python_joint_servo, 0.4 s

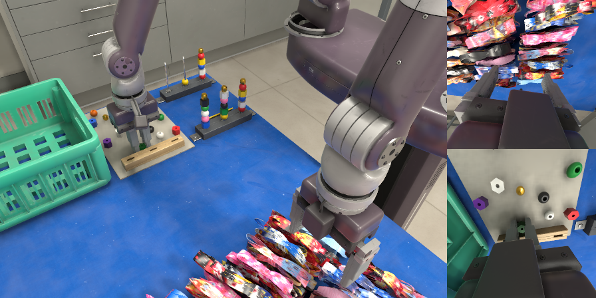R joints 12 43 31 80 0 27 78, 473 -276 19, -1 0 -100, -100 -1 1, 17. L joints -2 17 30 113 0 19 2, 373 179 107, 0 0 -100, 0 -100 0, 94. Torso joints 769. Base. Camera 650 329 566, -41 -61 -68, -83 56 0
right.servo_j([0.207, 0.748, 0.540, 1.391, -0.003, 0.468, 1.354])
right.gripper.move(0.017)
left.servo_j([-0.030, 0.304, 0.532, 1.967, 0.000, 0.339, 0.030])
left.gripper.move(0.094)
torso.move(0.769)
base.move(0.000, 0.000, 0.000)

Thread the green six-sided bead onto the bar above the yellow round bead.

right.servo_j([0.272, 0.650, 0.558, 1.479, 0.029, 0.472, 1.251])
right.gripper.move(0.000)
left.servo_j([-0.031, 0.302, 0.532, 1.969, 0.000, 0.338, 0.031])
